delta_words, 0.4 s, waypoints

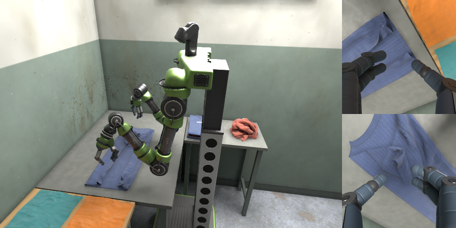R -248 737 1407, -1 100 0, 66 0 -75, 39, tips 0 -29 145, 12 27 147, -12 28 147. L -327 738 883, -1 100 0, -75 0 -66, 40, tips 0 29 145, 12 -28 147, -12 -28 146. Base. Camera 1760, 1 46 89, 100 -2 0

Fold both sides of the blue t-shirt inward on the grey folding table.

R left 19 down 60 near 3 cw 26 open 10t500495500i500506500m500505500 L left 1 tipaway 0 open 1t500501500i500500500m500500500 B500500500
